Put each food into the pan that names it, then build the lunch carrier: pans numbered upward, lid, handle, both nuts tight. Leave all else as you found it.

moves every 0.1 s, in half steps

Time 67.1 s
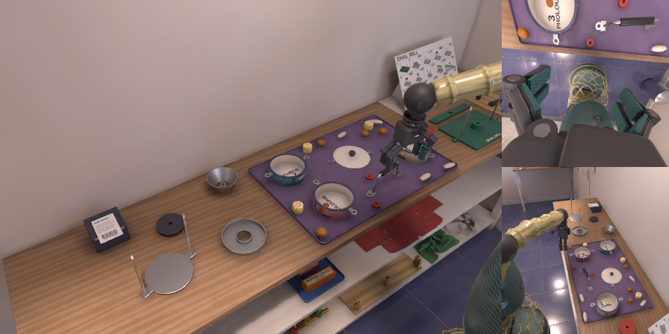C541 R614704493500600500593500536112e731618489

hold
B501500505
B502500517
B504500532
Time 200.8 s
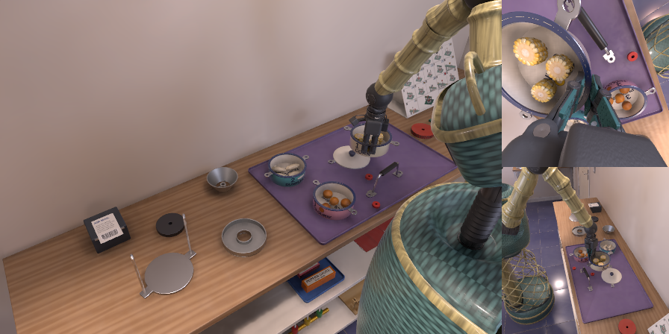C541 R599726539502600506472506404011e629568478

R411482439502478501500e458480468
R411482439500476500500e458482468
R411480441500476500500e458484468
R412482442500478500500e460486469
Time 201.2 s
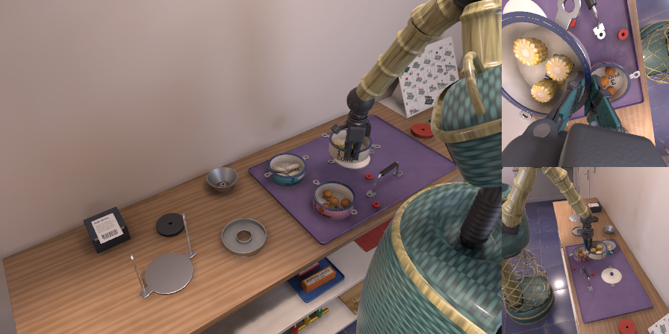C541 R580722526501600506489506401011e620564472

R412482442502478501500e460486469
R413482440502478501500e460488469
R411480439499478502500e462490470
R411482439499478502500e462492470
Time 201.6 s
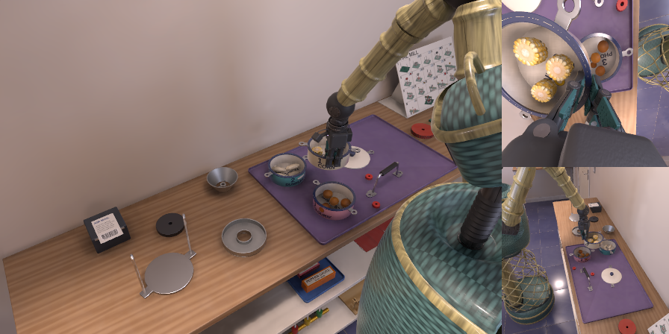C541 R561719513500600506506506400011e610561465

R411482441502478501500e463494472
R411482441502478501500e463494472
R411480441501478503500
R411482439499478502500
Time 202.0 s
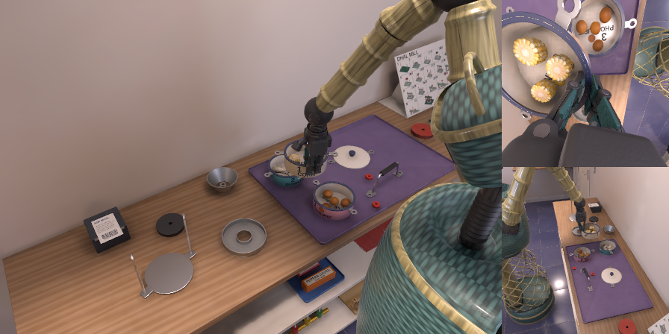C541 R542715500499600506523507403011e602560459

R411482439499478502500
R411482441501476503500e468502482
R410480443501476503500
R412480442499478502500
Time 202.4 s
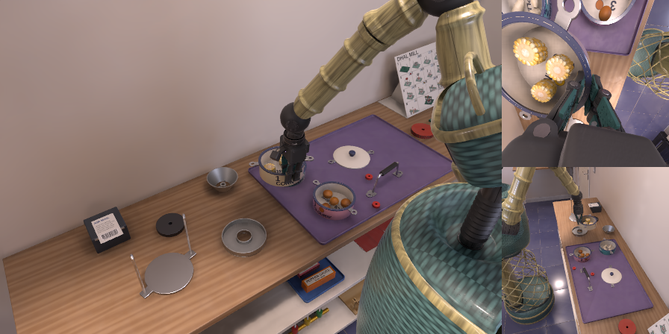C541 R523711487498600506539506408011e594560454

R412482442499478502500e462506482
R411482441501478503500e461508484
R411480441501478503500e461510484
R411480441501478503500e461512484
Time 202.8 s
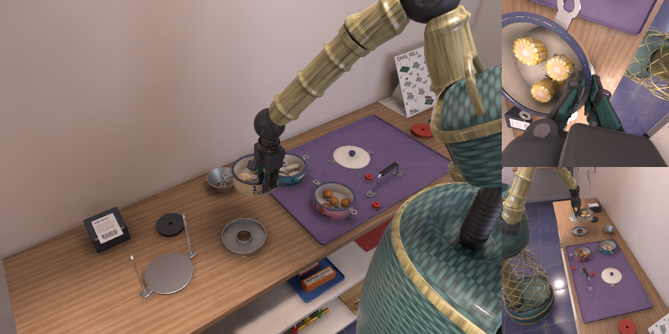C541 R504708474497600505554506416011e585562450

R411482441501478503500e459514485
R411482441501478503500
R411482441499478502500
R413482440499478502500e456518487
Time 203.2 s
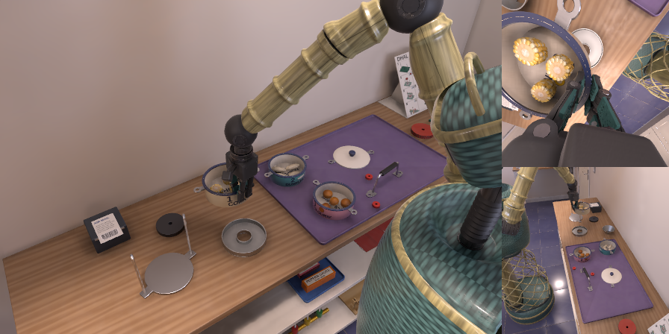C541 R484704460496600504568506427011e575565447

R413480440501478503500e456520487
R412482442501478503500e454520486
R412482442501478503500e452522485
R412482442501478503500e452526485
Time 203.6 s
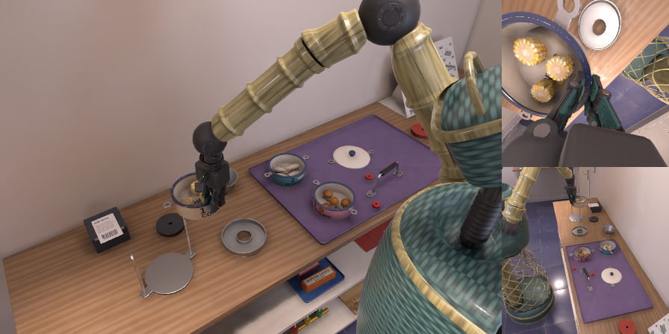C541 R465701447496600504579506439011e564570444

R418482444501478503500
R451488466
hold
hold
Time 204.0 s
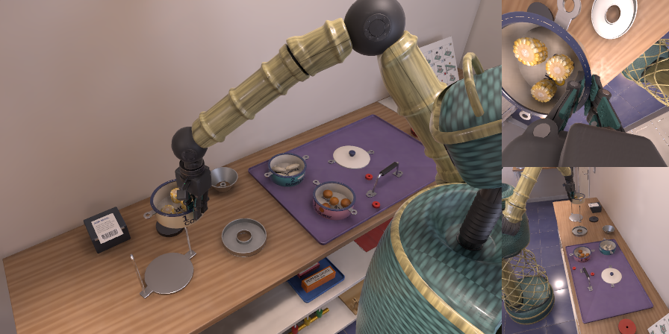C541 R456699441495600504584506446011e557574442

R503496503499500502500
hold
R493498495501498503500
R464498475503490503500
